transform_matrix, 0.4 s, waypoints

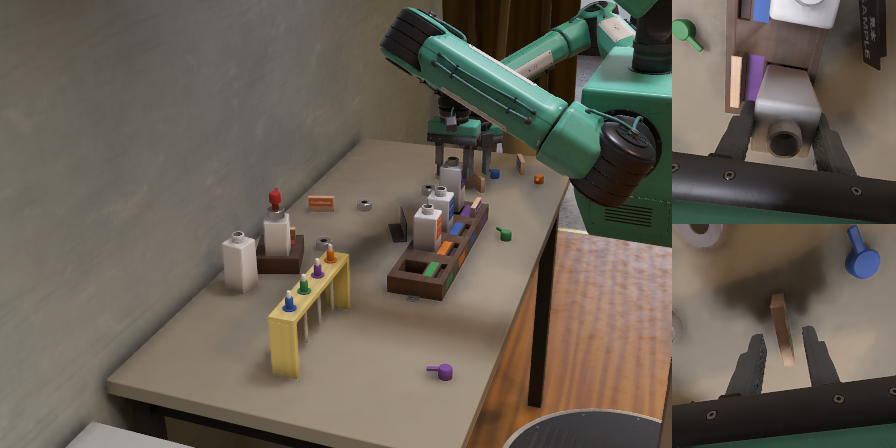R 468 -337 50, -1 0 -100, -70 -72 1, 34. L 461 -114 132, 0 1 -100, 100 5 0, 49. Base. Camera -104 1645 867, 40 -81 -43, -90 -43 -3
right matrix: 0.716 -0.698 -0.008 0.468 -0.698 -0.716 0.000 -0.337 -0.006 0.005 -1.000 0.050; gripper: 0.034
left matrix: -0.052 0.999 0.000 0.461 0.999 0.052 0.005 -0.114 0.005 0.000 -1.000 0.132; gripper: 0.049
base: 0.000 0.000 0.000

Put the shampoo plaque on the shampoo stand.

right matrix: 0.716 -0.698 0.002 0.468 -0.698 -0.716 0.002 -0.338 0.000 -0.003 -1.000 0.030; gripper: 0.002
left matrix: -0.053 0.999 0.000 0.462 0.999 0.053 0.005 -0.113 0.005 0.000 -1.000 0.114; gripper: 0.039
